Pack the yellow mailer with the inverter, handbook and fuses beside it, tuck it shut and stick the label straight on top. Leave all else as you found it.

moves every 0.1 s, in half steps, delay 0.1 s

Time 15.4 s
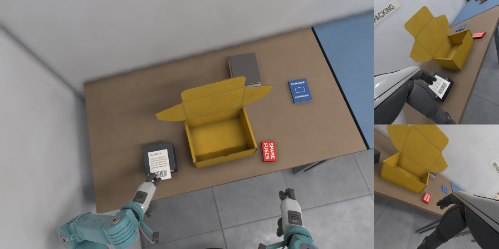C570 R549723253500600500521500598096t515488623i521606624m504606625e612689207 L448731267500600500479500402096t515512623i521394624m504394625e387729239

hold
B505498500
B516494500
B530488500
B542484500
B549482500
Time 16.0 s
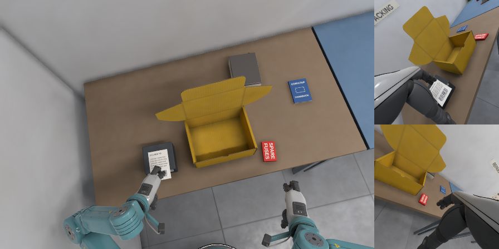C570 R554723261500600500521500598096t515488623i521606624m504606625e616689213 L453731275500600500479500402096t515512623i521394624m504394625e391729245

B549481500
B543483500
B532488500
B518493500
hold
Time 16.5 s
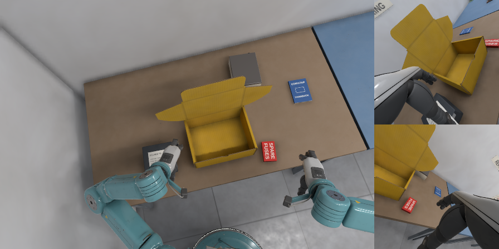C570 R568723282500600500521500598096t515488623i521606624m504606625e630689235 L467731296500600500479500402096t515512623i521394624m504394625e405729267

hold
hold
hold
hold
hold
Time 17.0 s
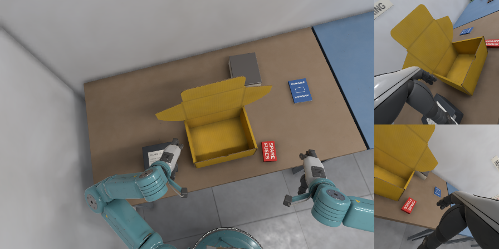C570 R568723282500600500521500598096t515488623i521606624m504606625e631689236 L467731296500600500479500402096t515512623i521394624m504394625e406729268

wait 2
Rt500499500i500501500
Rt500494498i500507497m500504498
Rt500486493i500516491m500512493
Rt500481488i500520487m500517489
Rt502482486i500518487m500516488
Rt502488489i500512489m500512490
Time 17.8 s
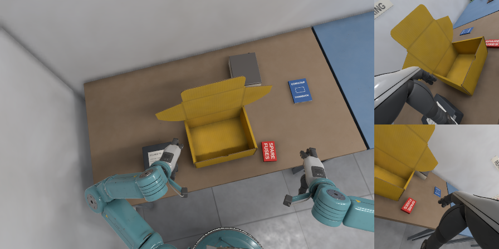C570 R568723282500600500521500598096t515475617i521618618m504617619e631689236 L467731296500600500479500402096t515512623i521394624m504394625e406729268

Rt500494494i500506493m500508493
Rt498498497
Rt499499499
R500498500 L500498500
R499492498e499500502 L499492498e499492498
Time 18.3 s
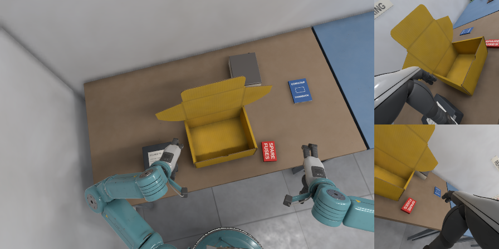C570 R568723282500600500521500598096t515464606i521629607m504630608e631689236 L467731296500600500479500402096t515512623i521394624m504394625e406729268

R499484498e499498504 L499484498e498484494
R499476498e497492503 L499476498e499476490
R499470498e496482499 L499470498e499470490
R499464498502500499500e496476495 L500464500e498462488
R500456500e494470494 L500456500502500499500e501456489
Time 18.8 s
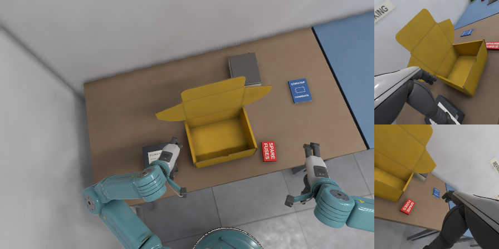C570 R568718282500600500521500598096t516463606i521630607m504630608e631687236 L467726295500600500479500402096t515512623i521394624m504394625e406724266

R500448500e492468494 L501448498e505454494
R500452500e493470496 L499452498e507458496
R500458500e494470494 L500458500e504460493
R500462500e496470493 L500462500e502462491
R499464498e496470493 L500464500e502464491
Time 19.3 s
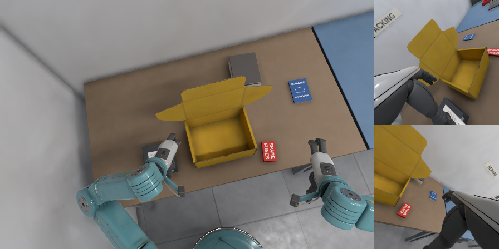C570 R567705281500600501521499598096t516463606i521630607m504630608e629679235 L467713295500600501479501402096t515512623i521394624m504394625e406712264

R500466500e496470493 L500466500e501464489
R500462500e496468493 L500462500e501462489
R500458500e496466493 L500458500e502458491
R500458500e496466493 L500458500e502460493
R500462500e496468493 L500462500e502462493
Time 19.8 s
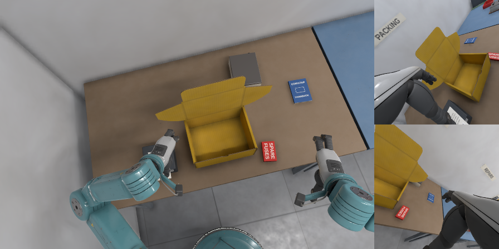C570 R567694281500600501521499598096t516463606i521630607m504630608e628670233 L467703295500600501479501402096t515512623i521394624m504394625e407702262

R500466500e496470495 L501466502e502464491
R500462500e496466495 L500462500e502460491
R500460500e496464493 L500460500e502458491
R501462502e496466495 L500460500e502460491
R501460502e496464495 L500458500e502458493
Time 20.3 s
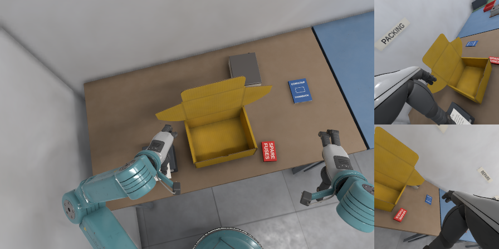C570 R567684281500600501521499598096t516463606i521630607m504630608e626661231 L467692295500600501479501402096t515512623i521394624m504394625e407691260

R500456500e494462495 L500456500e503456495
R500460500e494466495 L500462500e503462495
R500464500e495470497 L500464500e503464495
R501464502e495470497 L501464502e503464495
R500464500e495468497 L501464502e503462495
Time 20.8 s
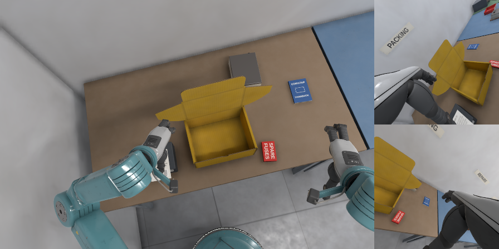C570 R568673281500600501521499598096t516463606i521630607m504630608e625652230 L467681295500600501479501402096t515512623i521394624m504394625e408681258

R500464500e497468497 L500464500e500462494
R500464500e497468497 L500464500e500462494
R500462500e495466497 L500462500e503462495
R500462500e495466497 L500462500e503462495
R501460502e496466499 L500458500e503460497
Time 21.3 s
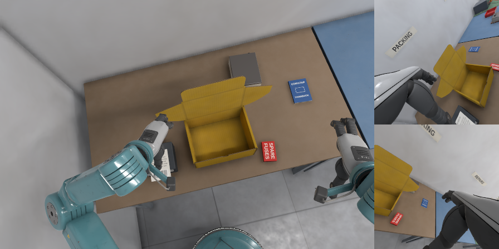C570 R568663282500600501521499598096t516463606i521630607m504630608e624643229 L467671295500600501479501402096t515512623i521394624m504394625e408671257

R501458502e496466499 L501458502e503458497
R500460500e496466499 L501460502e503458497
R500462500e496468499 L500464500498500501500e501462496
R500460500498500501500e494468500 L500460500e503460497
R501460502e494468502 L500458500e503460497
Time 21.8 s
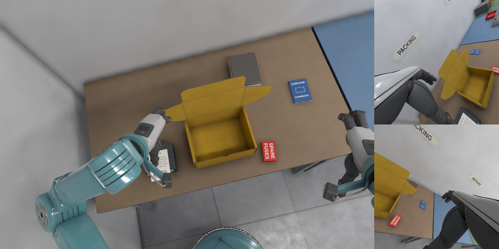C570 R568653282500600501521499598096t516463606i521630607m504630608e623634228 L467661295500600500479500402096t515512623i521394624m504394625e409660256

R501464502e496470501 L500464500e500462494
R500472500e498474501 L500472500e498466492
R500478500e497484503 L500480500e499476496
R500488500e495500506 L501488502
L499494502
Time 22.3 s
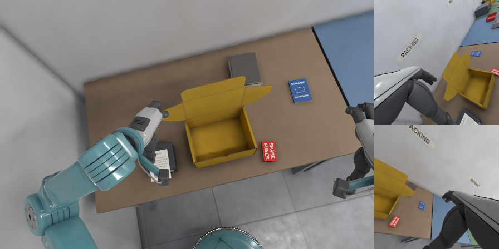C570 R568644282500600500521500598096t516463606i521630607m504630608e622627229 L467652295500600500479500402096t515512623i521394624m504394625e409651254

hold
R500498500
hold
hold
hold
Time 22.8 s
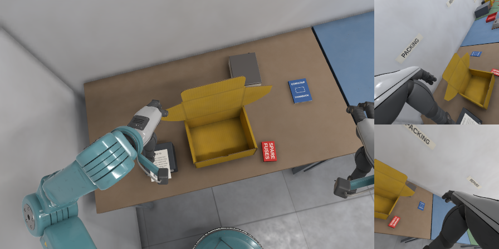C570 R568643282500600500521500598096t516463606i521630607m504630608e621628229 L467651296500600500479500402096t515512623i521394624m504394625e409650254

B502499505
B506496514
B511493524
B516490534
B521487543
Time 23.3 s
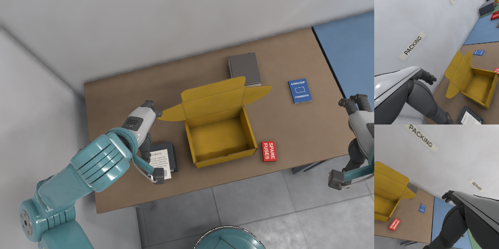C570 R565643287500600500516500599096t516463606i521630607m504630608e621628236 L463651296500600500484500401096t515512623i521394624m504394625e408650252

B525485550
B528484557
B531483564
B533481570
B535480573
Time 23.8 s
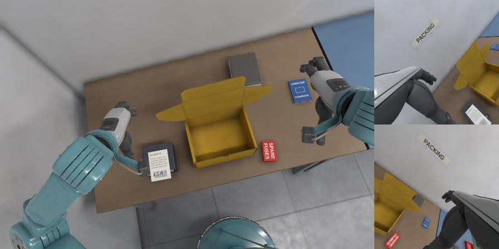C570 R550643310500600500494500600096t516463606i521630607m504630608e617628269 L450651295500600500506500400096t515512623i521394624m504394625e405650242

B537479576
B538479577
B538479578
B537480577
B536480574
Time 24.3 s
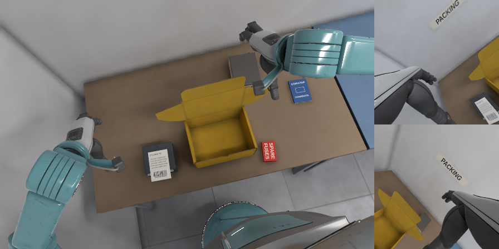C570 R524643334500600500465500594096t516463606i521630607m504630608e600628314 L432651290500600500536500407096t515512623i521394624m504394625e405650226

B534481571
B532482566
L500500500 B529483560
B526485553
B522487546
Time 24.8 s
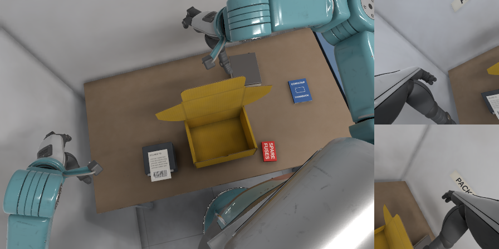C570 R496643347500600500442500581096t516463606i521630607m504630608e573628349 L418651282500600500558500419096t515512623i521394624m504394625e409650212

B518490537
B513492528
B508495519
B504497509
R501498498
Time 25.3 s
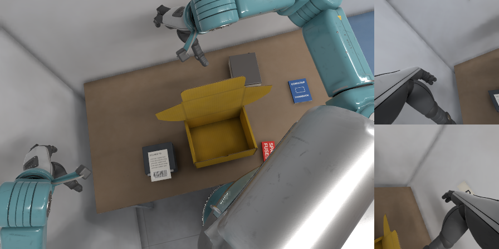C570 R482643351500600500433500574096t516463606i521630607m504630608e557628363 L412651277500600500567500426096t515512623i521394624m504394625e412650205

hold
hold
hold
R506514506500496500500e518502505
R515530514501492502500e541504511
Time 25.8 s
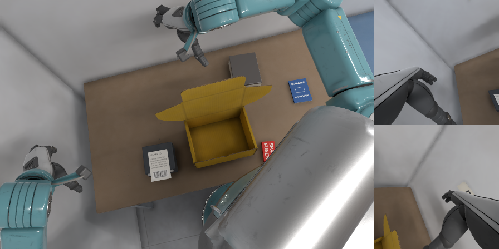C570 R482643351500600500433500574096t516463606i521630607m504630608e556628364 L413651277500600500567500426096t515512623i521394624m504394625e412650206

R531556526501486502500e566526518
R542578535501480502500
R546594542501478502500
R549598546501476504500
R551600545501476504500
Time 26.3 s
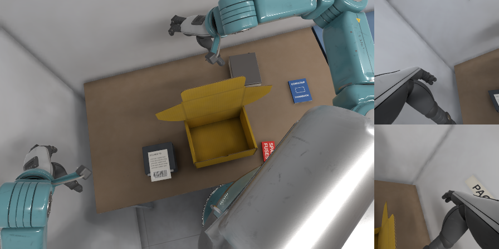C570 R492662359498600501422498562096t516463606i521630607m504630608e574637368 L413651277500600500567500426096t515512623i521394624m504394625e412650206

R551598545501476504500
R549598546501476502500
R549600544501476502500
R549600544501476504500
R551600545501474504500
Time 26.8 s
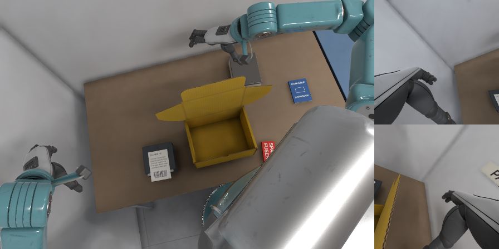C570 R505689371495600501410495542096t516463606i521630607m504630608e600650363 L413651277500600500567500426096t515512623i521394624m504394625e412650206

R551598545501474504500
R549598546501476504500
R547600546501476504500
R549600546501476504500
R549600546503474503500
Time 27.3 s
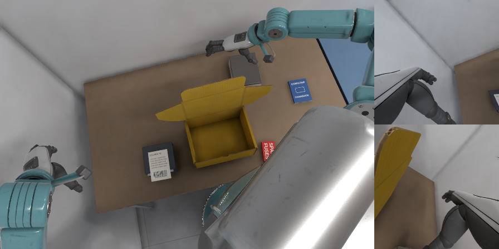C570 R519716383492600500402492520096t516463606i521630607m504630608e612654357 L413651277500600500567500426096t515512623i521394624m504394625e412650206

R549598546503474503500
R549598546503474503500
R549598546503474503500
R546594542502476501500
R541584538502480501500
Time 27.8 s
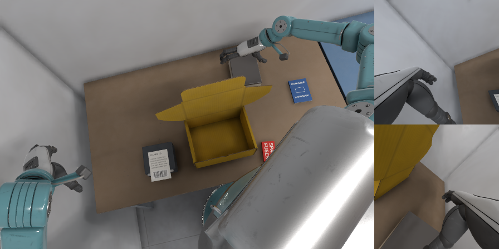C570 R532743395489599499401489497096t516463606i521630607m504630608e609665356 L413651277500600500567500426096t515512623i521394624m504394625e412650206

R526564523502488501500
R511544509
R503522503502498499500
hold
hold
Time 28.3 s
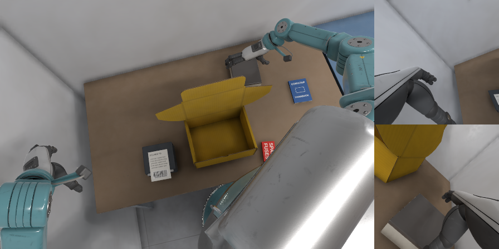C570 R537756399488599499401487489096t516463606i521630607m504630608e600676355 L413651277500600500567500426096t515512623i521394624m504394625e412650206

hold
hold
R499508498t500503503i500497503m500497503
R498518494t500505505i500495504m500495504
R498530494i500495504m500495504
R499538498t500504503i500495504m500495504
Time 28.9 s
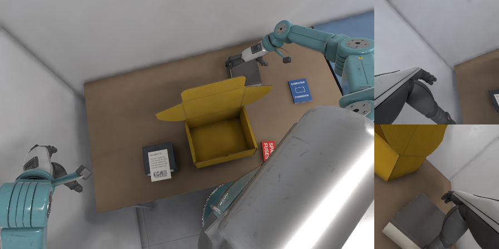C570 R536758399488599499401488489096t516467610i521626610m504627611e599677355 L413651277500600500567500426096t515512623i521394624m504394625e412650206

R500536500t500503503i500496504m500496504
R500524500t500503502i500496503m500496504
R500512500t500503502i500495504m500495504
Rt500503502i500495504m500494504
Rt500503502i500495504m500494504
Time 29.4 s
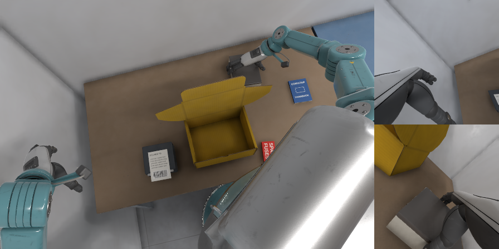C570 R536765399488599499401488489096t516471613i521620616m504620617e594682354 L413651277500600500567500426096t515512623i521394624m504394625e412650206

Rt500503502i500494504m500495504
Rt500503502i500498501m500495503
Rt500503502m500494503
Rt500504502m500494503
Rt500505502m500499500
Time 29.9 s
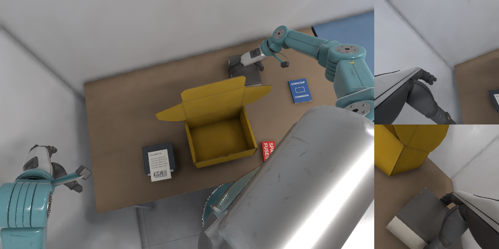C570 R536765399488599499401488489096t516477617i521616618m504612622e594682354 L413651277500600500567500426096t515512623i521394624m504394625e412650206

Rt500504502
Rt500503502m500500499
Rt500502502
Rt500502501
Rt500506502i500495503m500497501
Rt500519505i500486505m500492502
Rt501531505i499478506m500487502
